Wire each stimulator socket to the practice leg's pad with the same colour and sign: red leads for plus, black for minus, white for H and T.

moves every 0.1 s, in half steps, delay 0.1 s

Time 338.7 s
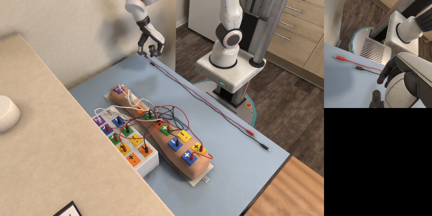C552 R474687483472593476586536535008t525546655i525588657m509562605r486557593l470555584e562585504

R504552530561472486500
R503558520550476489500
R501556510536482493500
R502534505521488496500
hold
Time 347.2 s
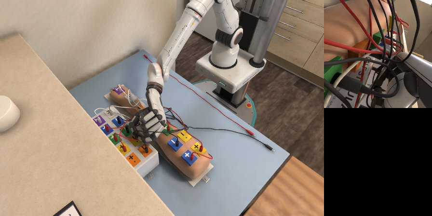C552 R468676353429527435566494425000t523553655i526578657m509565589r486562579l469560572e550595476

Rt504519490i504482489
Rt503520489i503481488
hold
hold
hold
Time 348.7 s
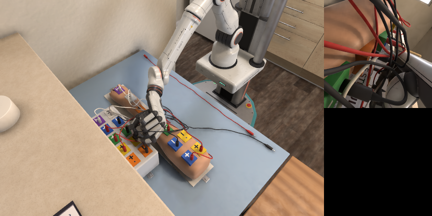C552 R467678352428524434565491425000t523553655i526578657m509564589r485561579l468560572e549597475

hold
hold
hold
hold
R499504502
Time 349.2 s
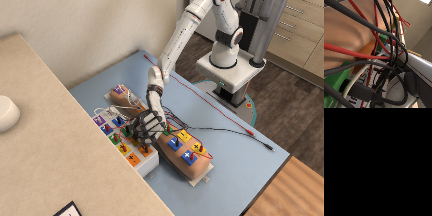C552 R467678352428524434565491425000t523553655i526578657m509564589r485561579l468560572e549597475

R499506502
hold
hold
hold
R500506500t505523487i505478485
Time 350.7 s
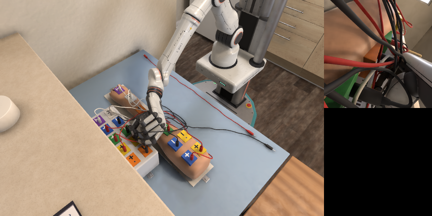C552 R467680352428524435565490425000t522554654i526578657m509564589r485561579l468560572e548598474

hold
hold
hold
hold
hold
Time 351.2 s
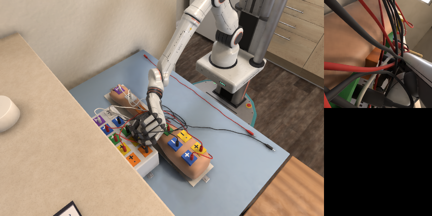C552 R467681352429525435565490425000t522554654i526578657m509564589r485561579l468560572e547598474

hold
hold
hold
hold
hold
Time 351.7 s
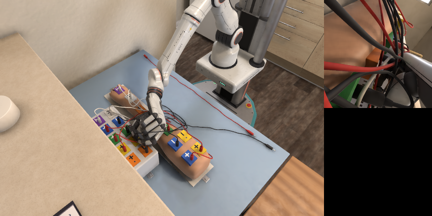C552 R467681352429525435565490425000t522554654i526578657m509564589r485561579l468560572e547598474

hold
R501512503t505523488i505477486
R500504504t505522488i505478486
R499500502t504515492i503485490m500500503r500499502l501499502
R504494505t503502497i501498496m500498510r500498505l502497507
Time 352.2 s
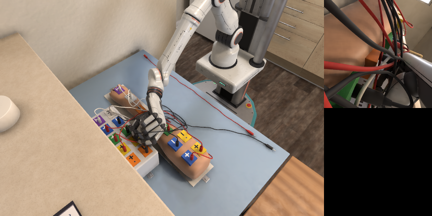C552 R467681352429525435565490425000t523554655i526578657m509564589r485561579l468560572e548598474

R526472515t502493500i499508499m500500510r501497511l502495509
R553448523497496505500t501492501i499509500m500499512r500498507l501498509
R578440525506486517500t500492501i499509501l500499505
R587452521515474531500t500497500i500503500m500499505r500500503
R585466516520466541500m499500502l501500502
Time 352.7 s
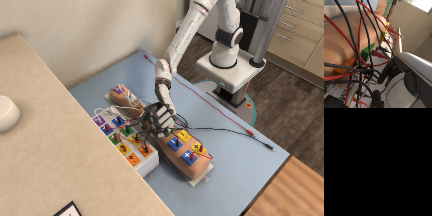C552 R480671356431521430571499430008t525545655i525588657m509562604r486558589l469555583e556591481

R587472512524462548500i500499500r500500503
R586478510524460548500r500499502
R585482511524460548500r500499502
R584486510523460549500
R581488507521458549500
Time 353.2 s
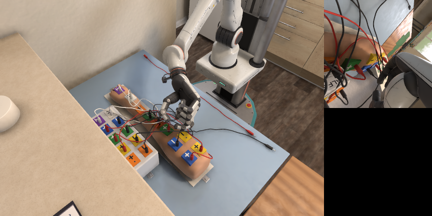C552 R504664358452511413580545462008t525545655i525588657m508562605r486557593l470555585e568585491

R578492507519458548500
R578492507519458548500
R579494506518458549500
R578496505515458550500
R575498506516458548500
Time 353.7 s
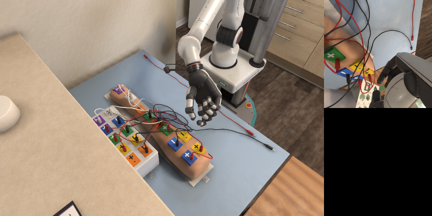C552 R527663359484511402558582500008t525545655i525588657m508562605r486557594l470555585e576583498

R574500507516456548500
R572500506512456548500
R571502504510456547500
R571502504510456547500
R571504504510456547500
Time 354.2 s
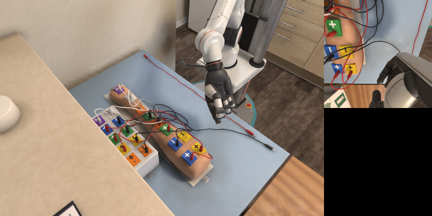C552 R549664361517523404510596524008t525545655i525588657m508562605r486557594l470555585e581582502

R570506503508456546500
R570508503507454548500
R568510502507454545500
R568510502507454545500
R568514502505454544500
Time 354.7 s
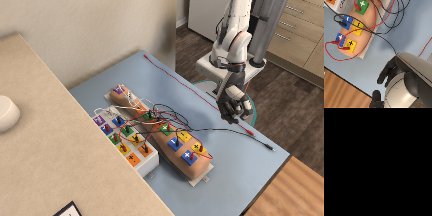C552 R570667362541542419457587524008t525545655i525588657m508562605r486557594l470555585e583582505

R568516502505454544500
R565520502505452544500
R564520500503452543500
R564526500503452543500
R564528500502452545500
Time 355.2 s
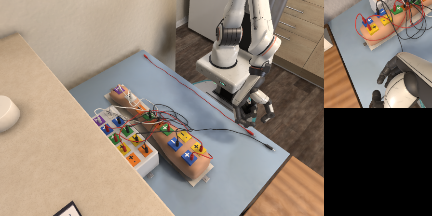C552 R589674363550565443419559498008t525545655i525588657m508562605r486557594l470555585e584582503

R561532502501452542500
R559536501501452542500
R556544499503452543500
R551548499505452544500
R542556499506452542500
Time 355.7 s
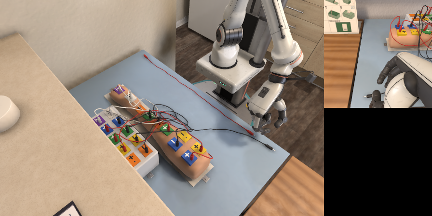C552 R605686364538586467412523458008t525545655i525588657m508562605r486557594l470555585e587583496

R535560499505454540500
R523562499505464532500
R514558499504474525500
R504538500501486514500
hold
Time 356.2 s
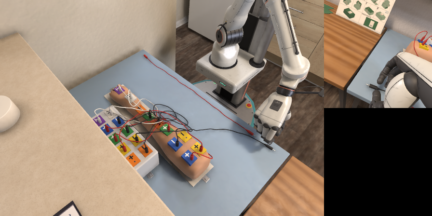C552 R611703364518597482428500431008t525545655i525588657m508562605r486557594l470555585e592585485

hold
hold
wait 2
R497498501
R496498503
hold
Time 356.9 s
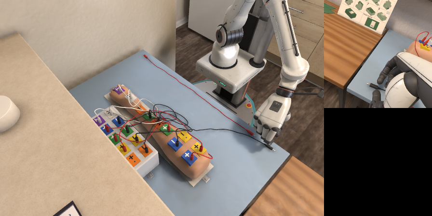C552 R611703364517597481428500430008t525545655i525588657m508562605r486557594l470555585e593586485

hold
hold
R488518484501492498500
R480538470501486498500
R481542473500488500500
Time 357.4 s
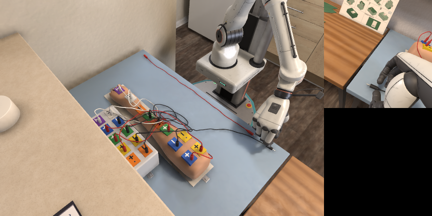C552 R609706362519597483431500428008t525545655i525588657m508562605r486557594l470555585e592586484

R490532490
R496526500
R499524502
R500514500
R499504502
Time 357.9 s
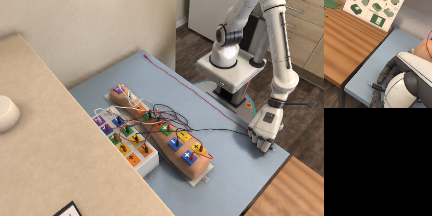C552 R608714359519597483434500425008t525546654i525587656m508562605r486557594l470555585e593588477

Rt500504501i500496501
hold
Ri500495500
Rt499503500i500495500
Ri500495500
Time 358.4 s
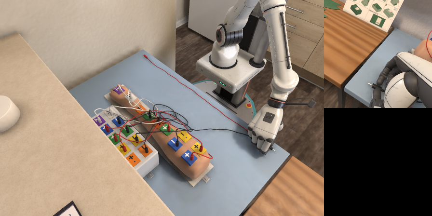C552 R607714359519597483434500425002t525549654i526583657m508561605r486557594l470555585e593588476

Rt499502500i500495500
Rt500498500i500499500
Rt500502499i500497498m500501499r500500499l500500498
Rt500506497i501494496m501500496r500500496l500500496
Rt501509497i502491496m500500495l501500496
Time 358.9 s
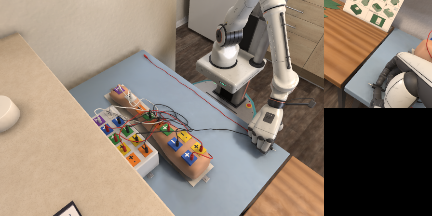C552 R608714359519597483434500425000t525551653i526580656m509562604r486557593l470556584e593588476

R499502502m500500495r500500496l501501496
Rt501509497m500500495r500500496l501501496
Ri501492497m500500496r500500496
Rt501509497i501492496m500500496r500501496l500501497
Rm500500496r500501496l500501497
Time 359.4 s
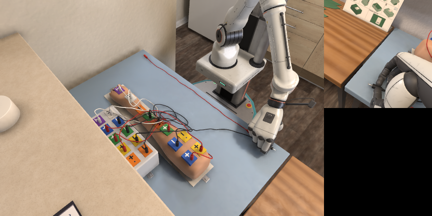C552 R608714360519597483434500425000t525552653i527578656m509562596r486557586l470557578e593588476

R488484505501502498500t501514494i502487493m500500496r500501496l500501497
R471452511500504496500t502517492i503484491m500501496l500501497
R461434512499516486500t502518492i503483491r499501497
R463442513497534469500t503518491m500502498r499502498l500501498
R467456509497546457500l500501499
